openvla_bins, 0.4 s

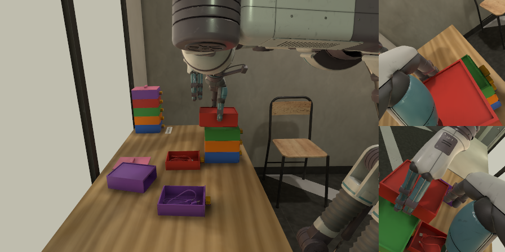R 37 -146 1117, 6 95 31, -2 31 -95, 119, tips 21 -19 149, 30 135 151, 6 135 152. L 120 -54 1031, 1 96 28, -5 28 -96, 119, tips 21 16 150, 30 -130 154, 6 -121 155. Base. Camera 509, -3 -95 -31

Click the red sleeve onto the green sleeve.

128 128 128 128 128 128 255 128 128 128 128 128 128 128 128 128 143 118 178 124 125 133 225 128 128 127 128 129 128 128 128 128 128 128 128
